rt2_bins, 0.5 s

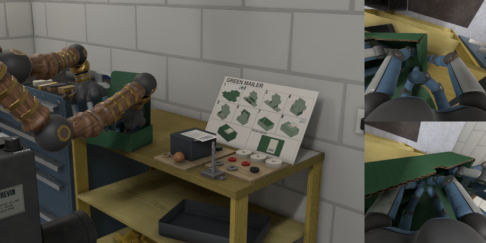R 754 -3 25, -3 61 -79, 45 72 53, 16, tips 0 -16 176, 20 0 178, 0 19 179, -19 0 179. L 720 92 53, 14 -19 -97, -86 47 -21, 35, tips 0 22 179, 42 4 185, 1 -33 183, 26 0 113. Base. Camera -244 -1490 573, 64 72 -27, 74 -67 0

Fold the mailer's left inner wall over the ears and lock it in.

0 128 128 128 128 128 128 183 128 127 128 128 128 128 128 128 128 128 128 128 128 128 129 128 128 128 183 128 138 128 136 123 129 136 113 131 123 128 140 128 128 128
